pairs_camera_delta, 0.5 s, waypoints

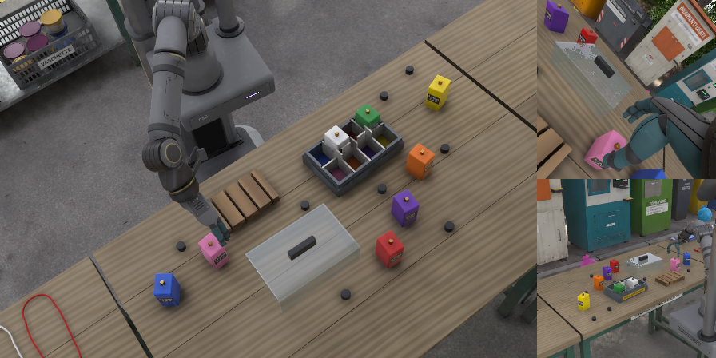R -121 108 1304, 11 50 86, 60 65 -46, 63, tips 13 2 105, 20 76 106, 5 77 105. Base. Camera 1285, -10 -51 -85

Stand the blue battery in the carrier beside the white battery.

position x=-116 y=+111 z=-27 rotation rx=+3.2 ry=+19.0 rz=+32.3 grip=+1 thumb thumb_x=+0 thumb_y=+0 thumb_z=+0 index index_x=+0 index_y=+0 index_z=+0 middle middle_x=+0 middle_y=+0 middle_z=+0
